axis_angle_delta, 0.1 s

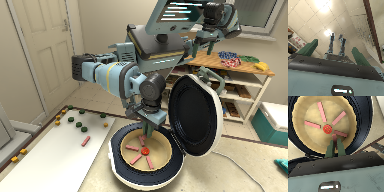R 548 -361 113, 0 0 -100, -96 -29 0, 11. L 352 101 311, 0 0 -100, 0 -100 0, 110. Base. Camera 896 -635 571, -69 48 -55, 53 84 7

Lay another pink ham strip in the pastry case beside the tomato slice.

right position: 1.7 2.2 0.0; rotation: 0.11 -0.08 -0.99 1.0; gripper: 0.8
left position: 0.0 0.0 0.0
base: 0.0 0.0 0.0
